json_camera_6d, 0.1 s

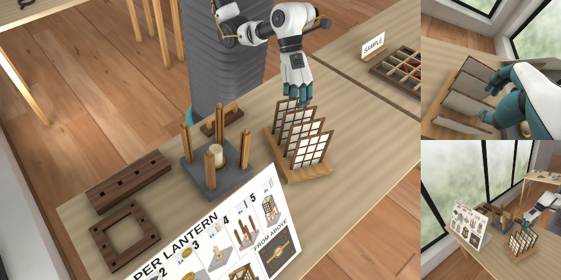R 254 -122 864, 10 64 76, 16 75 -65, 31, tips 15 24 125, 24 70 125, 7 70 125, -10 40 66, -22 39 59. Base. Camera 833, -3 -61 -79
{"arm": {"position": [0.254, -0.122, 0.864], "rotation": [0.981, -0.191, 0.028, 0.164, 0.745, -0.646], "gripper": 0.031, "thumb": [0.015, 0.024, 0.125], "index": [0.024, 0.070, 0.125], "middle": [0.007, 0.070, 0.125], "ring": [-0.010, 0.040, 0.066], "little": [-0.022, 0.039, 0.059]}, "base": [0.000, 0.000, 0.000]}

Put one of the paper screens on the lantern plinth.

{"arm": {"position": [0.273, -0.113, 0.864], "rotation": [0.970, -0.215, 0.117, 0.239, 0.727, -0.644], "gripper": 0.031, "thumb": [0.015, 0.024, 0.125], "index": [0.024, 0.070, 0.125], "middle": [0.007, 0.070, 0.125], "ring": [-0.010, 0.041, 0.065], "little": [-0.021, 0.039, 0.059]}, "base": [0.000, 0.000, 0.000]}
